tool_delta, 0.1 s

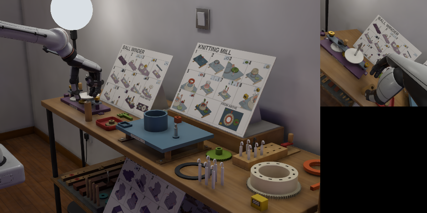R -328 526 1895, 1 100 1, 72 -1 69, 54, tips 21 24 177, 34 99 178, 9 100 178, -14 57 94, -30 56 85. Base. Camera 638, -1 30 96, 100 2 0

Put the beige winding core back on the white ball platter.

R485489500501499498495t501506499i499497500m500496499r500500498l500500499 B500500500
